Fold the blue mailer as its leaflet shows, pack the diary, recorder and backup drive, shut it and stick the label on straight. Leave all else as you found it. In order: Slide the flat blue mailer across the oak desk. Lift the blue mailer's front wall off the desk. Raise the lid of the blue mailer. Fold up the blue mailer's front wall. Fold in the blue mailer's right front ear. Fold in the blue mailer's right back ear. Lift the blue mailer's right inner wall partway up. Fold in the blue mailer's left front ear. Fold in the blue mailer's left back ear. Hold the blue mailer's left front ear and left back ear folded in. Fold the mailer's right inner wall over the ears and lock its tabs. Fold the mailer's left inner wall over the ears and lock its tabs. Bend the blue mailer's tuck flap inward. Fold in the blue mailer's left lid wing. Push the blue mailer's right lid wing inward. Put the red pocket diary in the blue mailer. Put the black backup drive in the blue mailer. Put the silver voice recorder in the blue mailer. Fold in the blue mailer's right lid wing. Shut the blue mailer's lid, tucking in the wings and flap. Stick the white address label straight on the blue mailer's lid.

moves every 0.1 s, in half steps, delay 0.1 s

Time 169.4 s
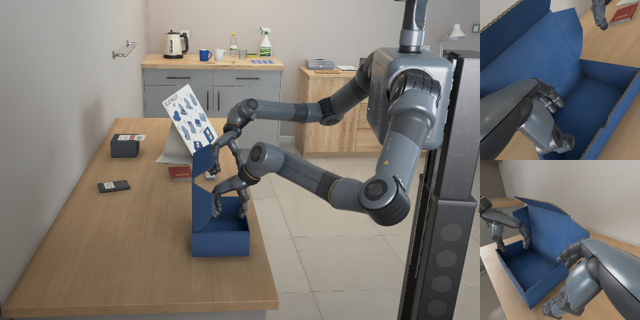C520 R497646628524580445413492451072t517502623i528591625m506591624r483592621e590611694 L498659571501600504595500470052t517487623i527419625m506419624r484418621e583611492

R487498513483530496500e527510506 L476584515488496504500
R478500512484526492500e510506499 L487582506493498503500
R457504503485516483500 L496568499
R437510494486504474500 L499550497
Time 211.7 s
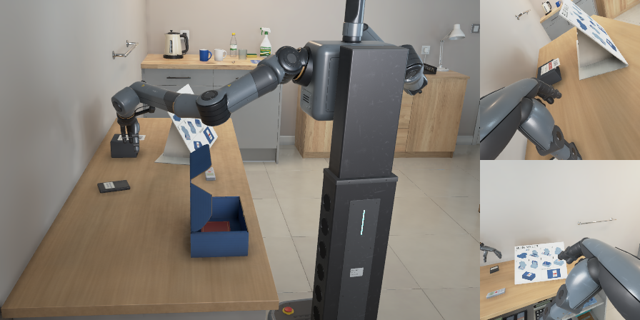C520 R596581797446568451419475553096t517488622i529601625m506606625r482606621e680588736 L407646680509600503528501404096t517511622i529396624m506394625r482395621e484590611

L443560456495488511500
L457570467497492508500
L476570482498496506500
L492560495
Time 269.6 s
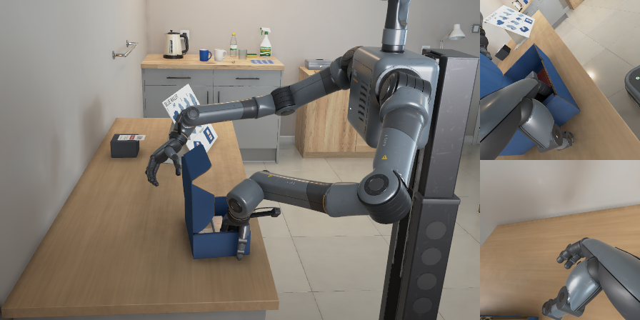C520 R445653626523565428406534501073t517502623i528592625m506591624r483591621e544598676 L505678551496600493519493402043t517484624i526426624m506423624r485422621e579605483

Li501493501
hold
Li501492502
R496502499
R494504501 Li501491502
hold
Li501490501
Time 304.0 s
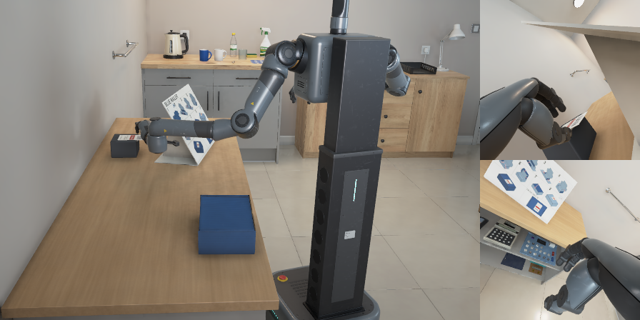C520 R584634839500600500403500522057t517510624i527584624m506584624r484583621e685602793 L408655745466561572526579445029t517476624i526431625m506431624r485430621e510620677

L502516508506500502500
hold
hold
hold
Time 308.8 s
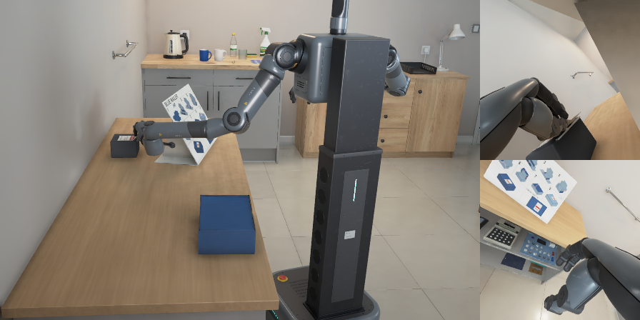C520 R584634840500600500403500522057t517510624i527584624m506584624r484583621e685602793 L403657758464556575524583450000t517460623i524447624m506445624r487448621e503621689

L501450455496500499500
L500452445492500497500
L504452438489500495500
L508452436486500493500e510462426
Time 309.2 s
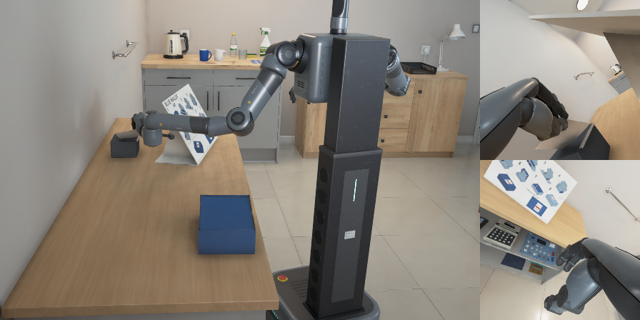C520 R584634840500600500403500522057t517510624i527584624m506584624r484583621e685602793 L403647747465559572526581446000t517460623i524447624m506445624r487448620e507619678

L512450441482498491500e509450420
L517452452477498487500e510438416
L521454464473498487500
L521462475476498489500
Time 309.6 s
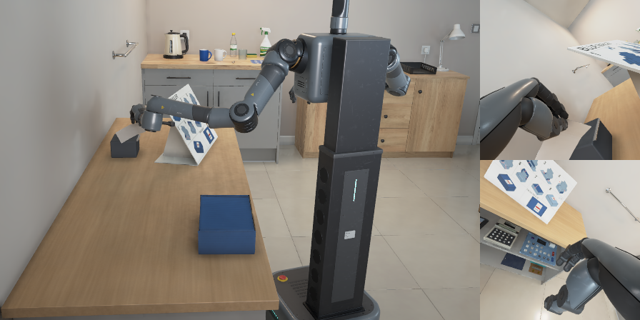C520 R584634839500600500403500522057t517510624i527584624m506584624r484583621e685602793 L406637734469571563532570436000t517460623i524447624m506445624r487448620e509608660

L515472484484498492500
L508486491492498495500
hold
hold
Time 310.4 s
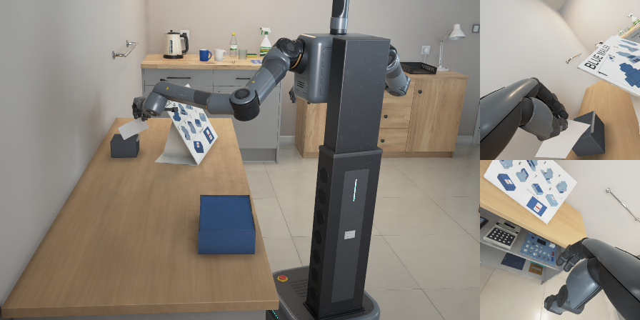C520 R584634839500600500403500522057t517510624i527584624m506584624r484583621e685602793 L409631730473581552537559428000t517460623i524447624m506445624r487448620e509596650

B478500490
B470500485
B462501481
B455501478
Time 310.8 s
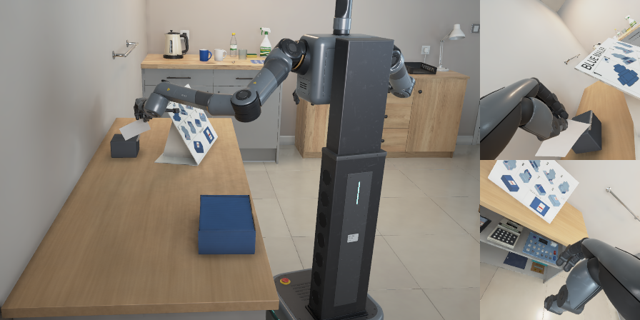C520 R589635832500600500403500524057t517510624i527584624m506584624r484583621e689602783 L412631726474581552536558427000t517460623i524447624m506445624r487448620e511596644

R503500499 L502500501 B448501476
B443502475
B438502472
B434502472
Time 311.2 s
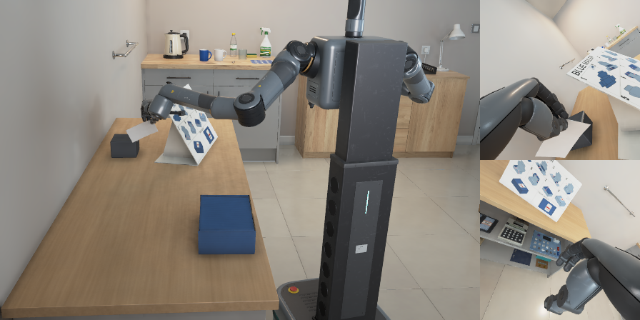C520 R603635815500600500405500530057t517510624i527584624m506584624r484583621e701602756 L419631720477581554532558425000t517460623i524447624m506445624r487448620e513596630

L501498496 B432502473
B430502470
B429502469
B431502470
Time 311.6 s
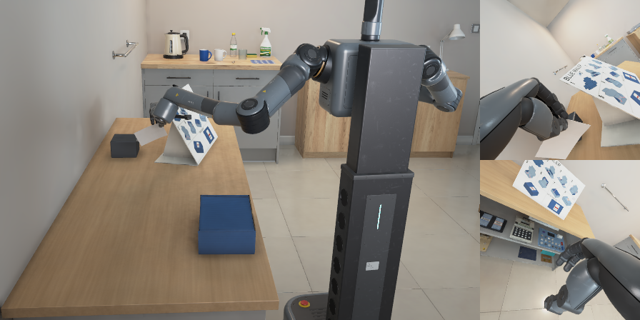C520 R623635783500600500408500540057t517510624i527584624m506584624r484583621e714602719 L431631707483581556524559422000t517460623i524447624m506445624r487448620e515596610

Lt502495499 B433502471
B436502472
B441502475
B445501478
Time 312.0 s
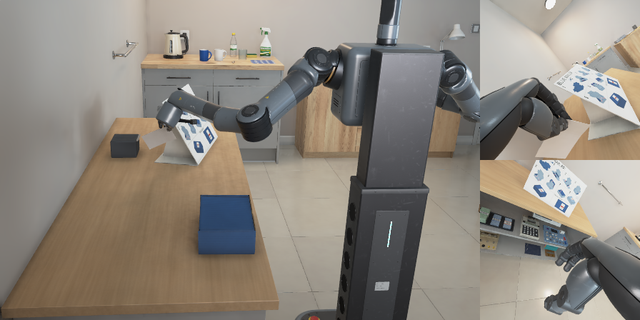C520 R639634752500600500412500548057t517510624i527584624m506584624r484583621e723602681 L440631694488581557517559421000t517460623i524447624m506445624r487448620e515596591

B451501480
B459501482
R498502503 L499502502 B466501485
B475501490
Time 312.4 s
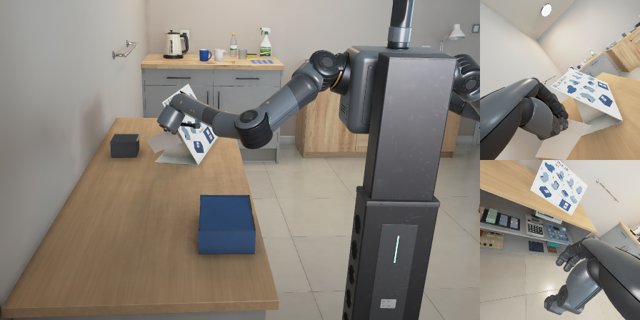C520 R648634729500600500416500554057t517510624i527584624m506584624r484583621e727602652 L446631683492581558511559420000t517460623i524447624m506445624r487448620e514596576

B483500494
B492500498
B498500502
B500500507
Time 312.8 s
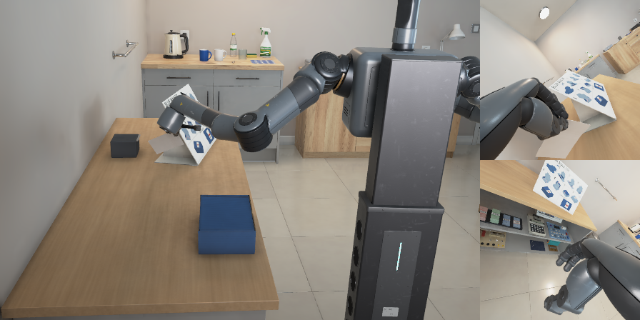C520 R650634720500600500417500555057t517510624i527584624m506584624r484583621e728602642 L448631679493581558510559420000t517460623i524447624m506445624r487448620e513596570

L501500503 B500500514
B501500522
L499498494 B501500528
R498498499 L498500496 B500500535
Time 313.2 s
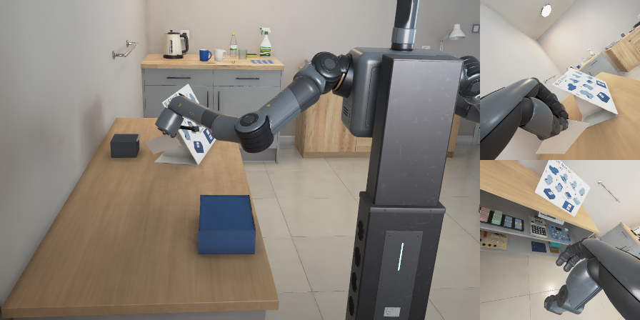C520 R645635722500600500415500552057t517510624i527584624m506584624r484583621e726602646 L445631673491581558513559420000t517460623i524447624m506445624r487448620e514596566

B500500540
B500500546
R498500499 B500500552
L499500497 B500500558
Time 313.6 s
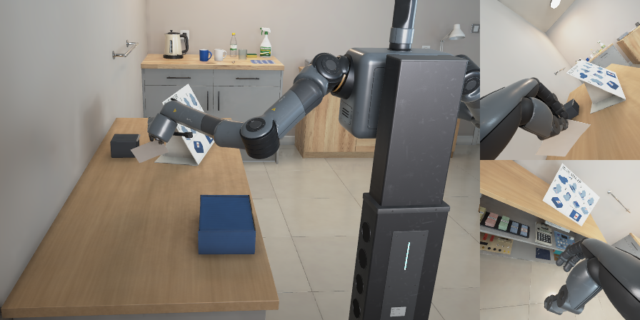C520 R632634724500600500410500543057t517510624i527584624m506584624r484583621e719602658 L437631655485581557521559422000t517460623i524447624m506445624r487448620e518596554

B500500563
R499500502 B500500568
B500500571
R500500500 B500500575
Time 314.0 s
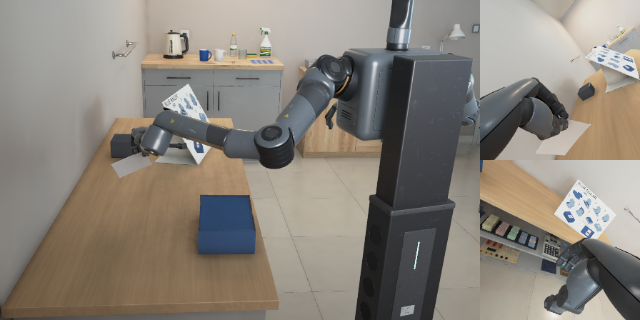C520 R609634724500600500404500527057t517510624i527584624m506584624r484583621e705602676 L429631621475581553534559426000t517460623i524447624m506445624r487448620e527596536

B500500577
B500500581
L501500498 B500500583
B500501584
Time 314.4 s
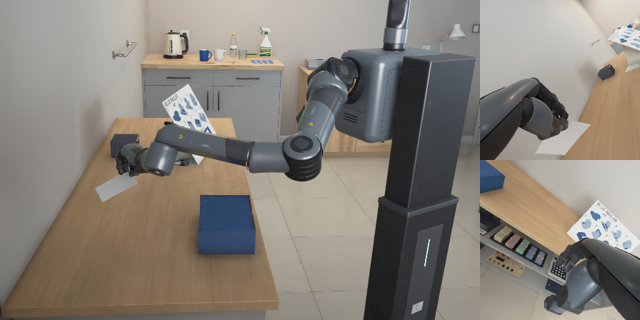C520 R575634717500600500400500501057t517510624i527584624m506584624r484583621e684602693 L428631572463581545552559438000t517460623i524447624m506445624r487448620e543596516

B500501585
R500500500 L500498500 B500501587
B500501586
B500501585
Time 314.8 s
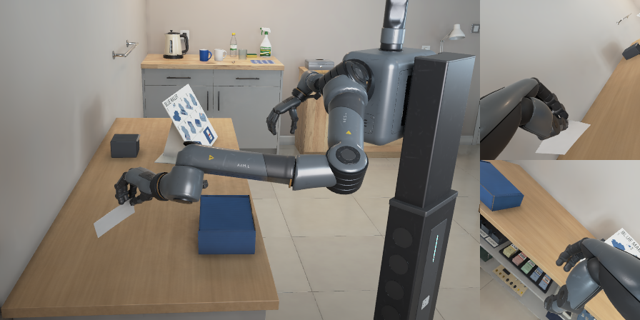C520 R545634701500600500403500476057t517510624i527584624m506584624r484583621e656602706 L440631524452581534566559453000t517460623i524447624m506445624r487448620e565596499

B499501583
B499501581
B500501579
B500501577
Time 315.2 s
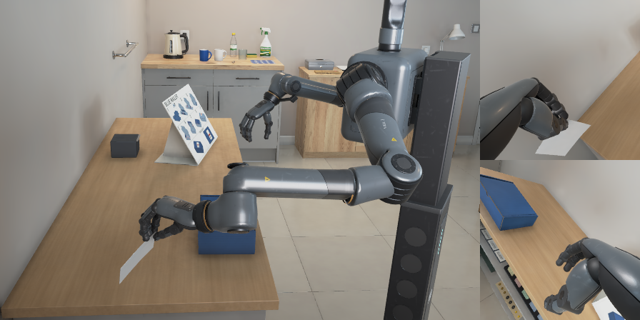C520 R521634679500600500412500453057t517510624i527584624m506584624r484583621e627602711 L462631481445581521576559471000t517460623i524447624m506445624r487448620e590596488

B500501574
B500501570
B500501565
B499501560
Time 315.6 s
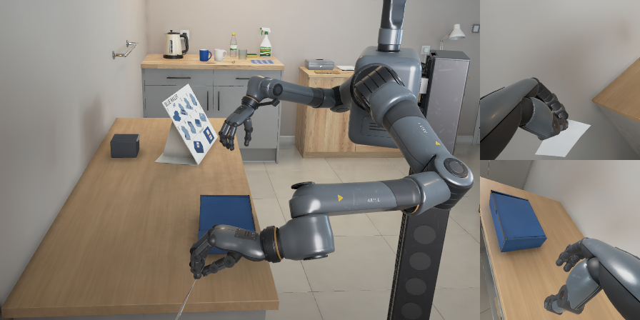C520 R504634655500600500425500434057t517510624i527584624m506584624r484583621e600602710 L491631449442581509580559488000t517460623i524447624m506445624r487448620e613596484

R502500501 Lt501495498i500504499m500502499 B499501555
L499500502 B499501549
B500501543
R501500503 B500501537
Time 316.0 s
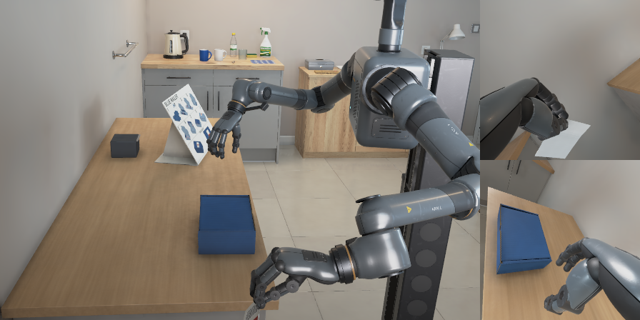C520 R495634635500600500437500422057t517510624i527584624m506584624r484583621e581602705 L517631429441581499581559502000t517460623i524447625m506446624r487449620e632596485

B499501530
L499498502 B499501524
B500501518
R501498503 L498500503 B500501511
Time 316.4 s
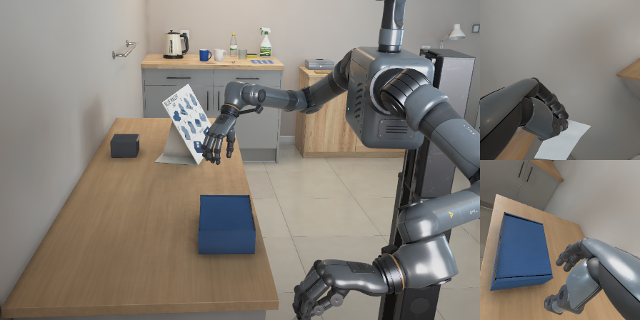C520 R492635623500600500445500417057t517510624i527584624m506584624r484583621e570602701 L533631421442581493580559510000t517460623i524447625m506446624r487449620e642596486

B500501504
hold
L500498500
hold
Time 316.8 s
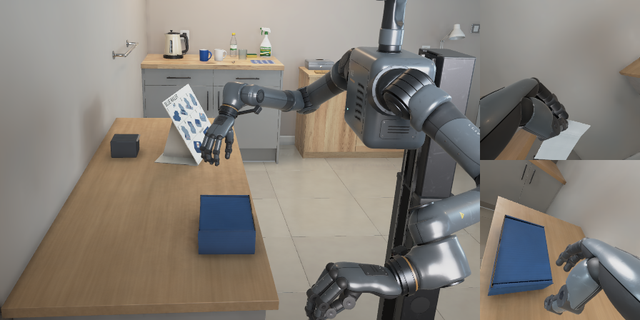C520 R491634621500600500446500416057t517510624i527584624m506584624r484583621e568602700 L536631419442581492580559511000t517460623i524447625m506446624r487449620e644596487

hold
hold
hold
L493500514500504500500 B500500500
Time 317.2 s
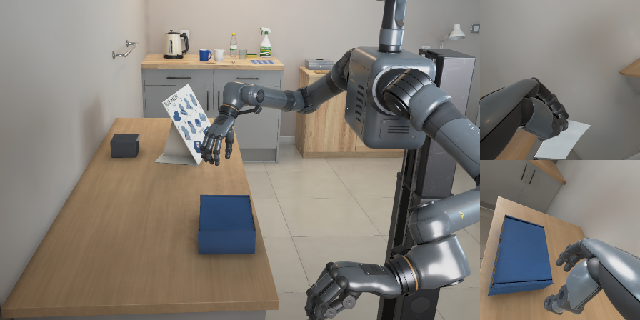C520 R491634621500600500446500416057t517510624i527584624m506584624r484583621e568602700 L536631419442581492580559511000t517460623i524447625m506446624r487449620e644596487

L486498532500508500500
L476498556501514503500
L468498575501518503500
L459498588501522503500e501506506
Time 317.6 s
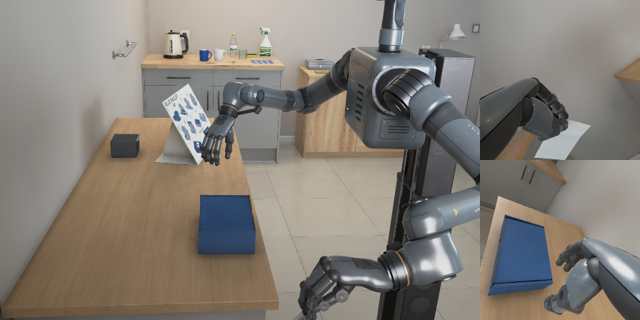C520 R491634621500600500446500416057t517510624i527584624m506584624r484583621e568602700 L533631426441581495580559507000t517460623i524447625m506446624r487449620e645597488

L457498591501524503500e499504502
L456498593502524504500e494506501
L458498594502524504500e493508500
L459496592499524504500e489510498
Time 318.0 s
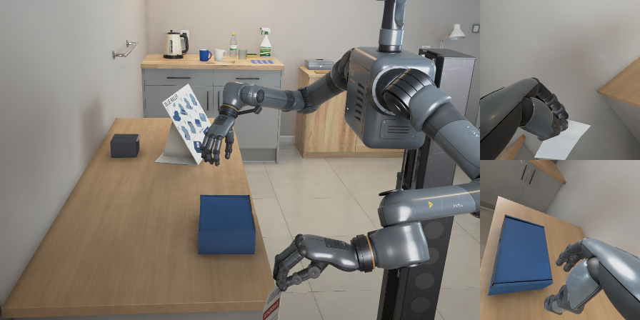C520 R491634621500600500446500416057t517510624i527584624m506584624r484583621e568602700 L524630446439579506579561494000t517460623i524447625m506446624r487449620e644598489

L458496594499524504500e484510495
L456498593502524504500e479508491
L456498593502524504500t501495499m500501500r500501499
L457498591501524503500
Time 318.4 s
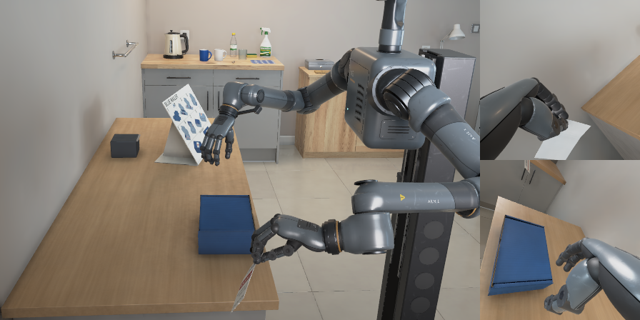C520 R491634621500600500446500416057t517510624i527584624m506584624r484583621e568602700 L516630464439578516575563481000t517460623i524447625m506446624r487449620e641600487

L456496593501524503500r500499501
L458496594502524504500e462508485
L459498592502524504500e462508485
L466500595502522504500e463512490
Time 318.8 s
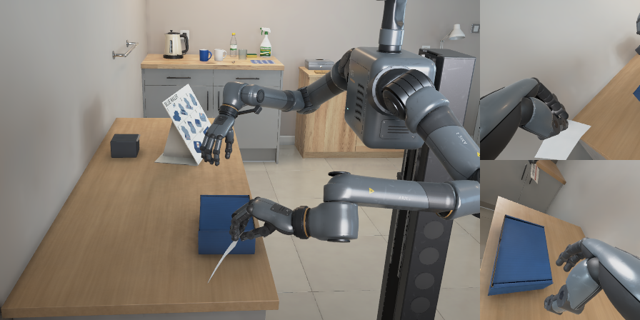C520 R491634621500600500446500416057t517510624i527584624m506584624r484583621e568602700 L505629487441576529568565468000t517460623i524447625m506446624r487448621e634602485

L475502596502522504500e471516497
L491506597504520505500e480518506
L505510599506520506500e490520512
L511510600507520507500e495522516
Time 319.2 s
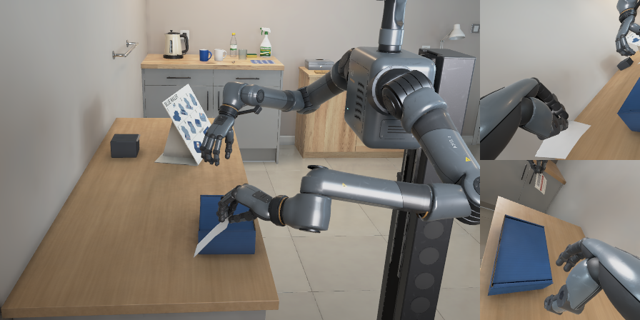C520 R491634621500600500446500416057t517510624i527584624m506584624r484583621e568602700 L500630509445573539560568458000t517460623i524447625m506446624r487448621e628605484

L513510601506520506500
L513512601506518506500
L513512601507518504500
L511512600507520504500e480524516
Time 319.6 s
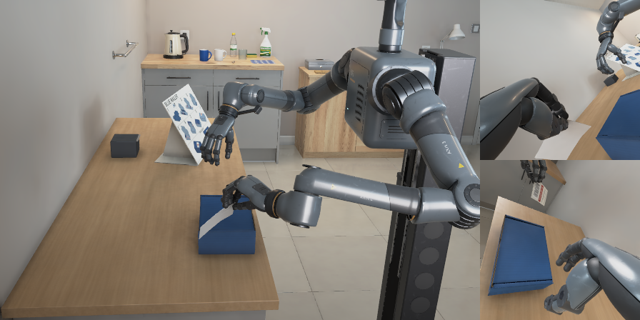C520 R491634621500600500446500416057t517510624i527584624m506584624r484583621e568602700 L503632531448569550550573453000t517460623i524447625m506446624r487448621e626610487

L511512600506520506500e476524515
L513514601506520506500e475524517
L513512601507520504500e472526520
L511512600507518504500e469528522
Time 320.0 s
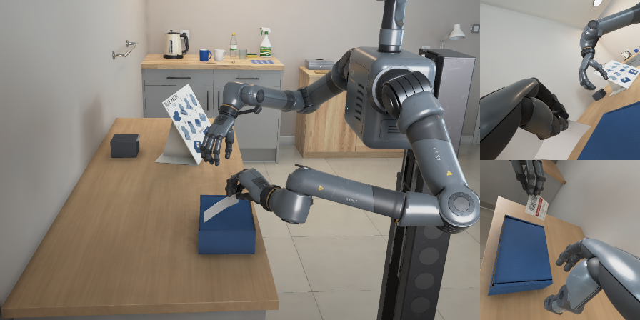C520 R491634621500600500446500416057t517510624i527584624m506584624r484583621e568602700 L505634554453564561540577450000t517460623i524447625m506446624r487448621e621615491

L511512600508518505500e467528524
L510510590506518506500e467524524
L508508575504514505500
L505506547503508502500
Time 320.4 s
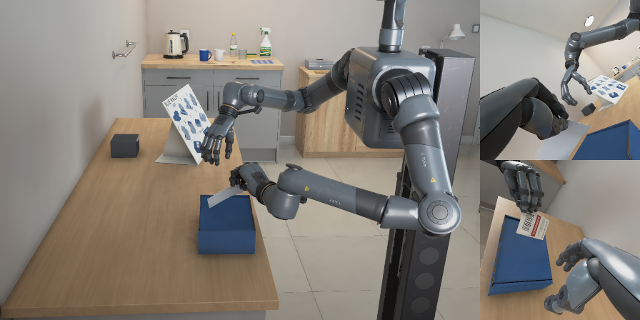C520 R491634621500600500446500416057t517510624i527584624m506584624r484583621e568602700 L508637576460559570530581449000t517460623i524447625m506446624r487448621e614621496

L505502522502504501500
L503500507500502500500
hold
hold
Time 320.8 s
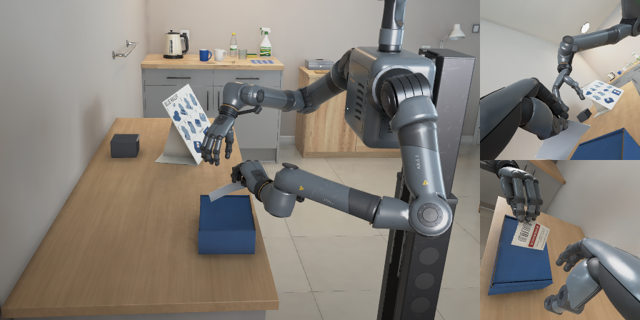C520 R491634621500600500446500416057t517510624i527584624m506584624r484583621e568602700 L509637583462557572527582449000t517460623i524447625m506446624r487448621e612623499

hold
R496504495500496500500t500502499i500496500m500497500r500497500 L501504503502502504500
R490510489500492500500t500508499i499491500m500492500r501492500 L501510506505502508500
R484520480499488502500t500512500i499488500m500488500r501488500 L502520511507504512500
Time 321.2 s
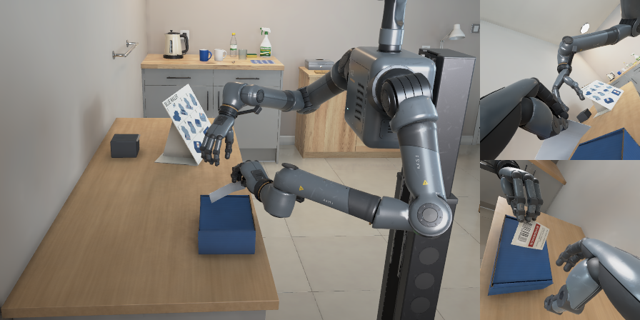C520 R491635620500600500447500415056t517510624i527583624m506583624r484583621e568602700 L509638583462557573525582449000t517460623i524447625m506446624r487448621e612624499

R478526471497482501500t500512500i499488500m500488500r501488500 L503528517508506517500
R476530467497480501500t500510500i499489500m500488500r501487500 L504530519510506521500
R474530466499480502500t500509500i499489500m500488500r501489500 L504530519510506521500
R474530466499480502500t500509500i500496500m500495500r501494499 L505530518508506520500
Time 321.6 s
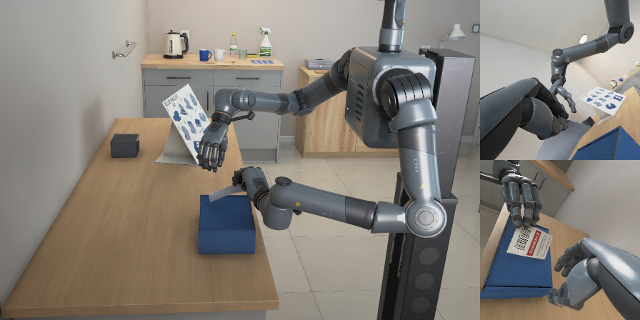C520 R487640615500600498458499409028t517523623i525568624m506568625r486568621e562603695 L510642586458547578513588454000t517460623i524447625m506446624r487448621e613629509

R475526469496480502500t500507500i500495500m500496500r500497499 L504528512508506517500
R482522476496484502500t501504499i500496499m500498499 L501524503505504510500
R488514485499490502500t500500501i500499500m500498500r500499500 L501520496502502504500
Rt500503499i500498499 L502518489
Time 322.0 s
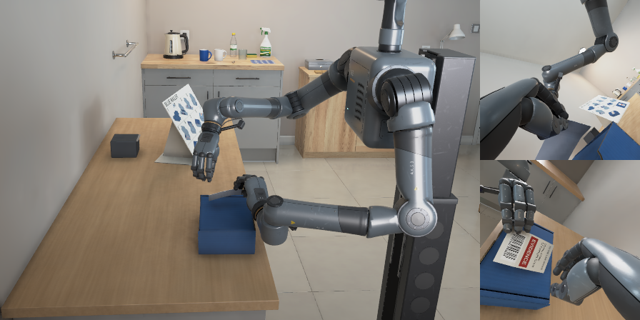C520 R481646608499600497471497404012t517532623i525561624m506561624r486561621e556604688 L510648589456537582501591459000t517460623i524447625m506446624r487448621e611632517

Rt501514496i499493498m500497499 L503516488
Rt500503499i500501500m500499500 L500516488
R500500500t501507498i500498499m500498499 L499514490
Rt499493503i500504502m500501501 L500510493
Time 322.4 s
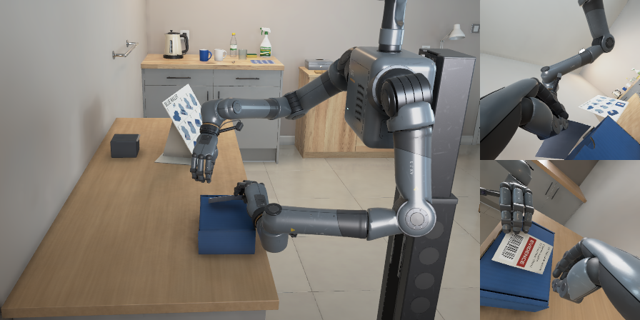C520 R481647607499600497473497404001t518540621i524556623m506559624r486561621e555604687 L511652587456536582500591460000t517460623i524447625m506446624r487448621e611632517

L501506496
Rt499494502
Rm500501500
hold
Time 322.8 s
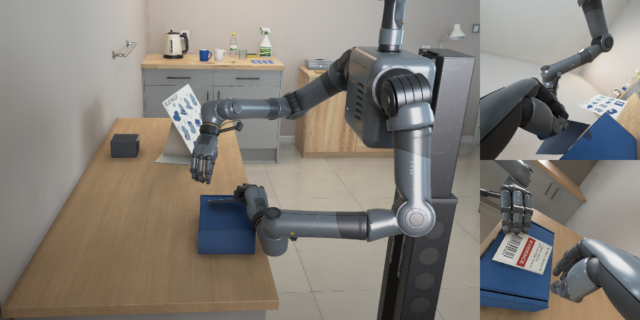C520 R481647607499600497473497404009t517535624i525560625m506560625r486561621e555604687 L510653585456536582500591460000t517460623i524447625m506446624r487448621e610632517

hold
R502504497503494499500
R508512491504488501500 L501500498
R518520480506480502500 L499502497
R522528474509474501500 L499504497
